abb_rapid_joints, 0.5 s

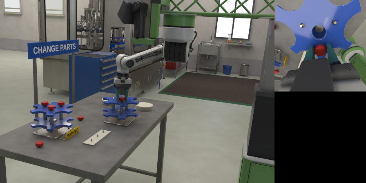R joints 86 92 -112 129 78 -71 100, 681 -221 159, 0 0 -100, -82 -58 0, 41. Torso joints 542. Base. Camera 60 1253 604, 33 -91 -24, -94 -35 5
MoveAbsJ [86.2,92.4,-112.0,129.4,77.5,-71.4,99.5], vmax, fine, tool0;
g_MoveTo 40.7;
Set_torso [542.3];
Set_base [0.0,0.0,0.0];

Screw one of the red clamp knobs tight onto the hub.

MoveAbsJ [84.2,97.0,-115.2,129.2,79.3,-66.1,35.9], vmax, fine, tool0;
